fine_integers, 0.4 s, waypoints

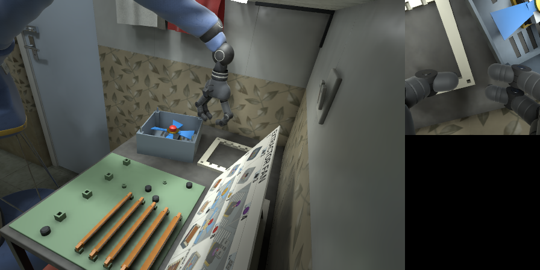R 737 -715 117, -1 1 -100, -12 99 1, 34, tips 0 -29 158, 15 28 160, -15 27 161. Base. Camera 142 -1279 521, 60 62 -50, 76 -65 11
73678,-71504,11721,1918,-31268,-107,3431,0,-2911,15820,1517,2796,16036,-1517,2744,16056,0,0,0

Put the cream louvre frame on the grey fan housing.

76769,-73909,10113,10460,-29609,-55,3456,0,-2903,15822,1517,2784,16045,-1517,2753,16048,6,2,-2
